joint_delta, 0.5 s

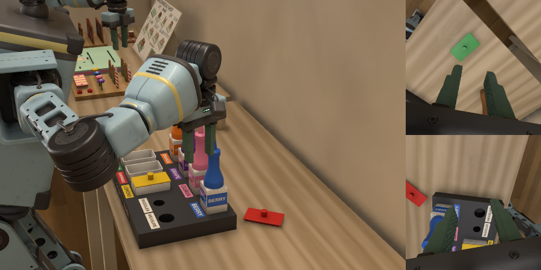R joints 107 85 -69 119 -80 107 105, 349 -433 292, 0 0 -100, -94 -35 0, 45. L joints 149 85 -114 119 101 -103 -25, 352 437 291, 0 0 -100, 86 51 0, 31. Torso joints 474. Base. Camera 21 -1418 829, 29 85 -43, 95 -33 -1

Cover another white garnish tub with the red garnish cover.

R454384480424436457407495 B500500500
